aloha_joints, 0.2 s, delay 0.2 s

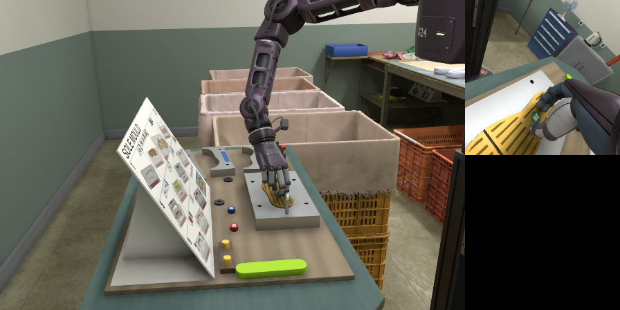R joints 80 36 -141 85 -17 28 64, 382 -138 56, -5 1 -100, -20 98 2, 26, tips 13 21 104, 20 59 105, 5 60 105, -8 34 55, -18 33 50. Torso joints 809. Base. Camera 607 784 483, -12 -93 -34, -99 13 -2
[1.399, 0.635, -2.468, 1.488, -0.295, 0.481, 1.118, 0.32, 0.013, 0.021, 0.104, 0.020, 0.059, 0.105, 0.005, 0.060, 0.105, -0.008, 0.034, 0.055, -0.018, 0.033, 0.050, 0.809, 0.000, 0.000, 0.000]

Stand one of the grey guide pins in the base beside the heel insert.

[1.443, 0.734, -2.439, 1.583, -0.371, 0.469, 1.203, 0.00, 0.014, 0.043, 0.097, 0.019, 0.047, 0.102, 0.005, 0.048, 0.101, -0.008, 0.034, 0.053, -0.018, 0.033, 0.048, 0.809, 0.000, 0.000, 0.000]
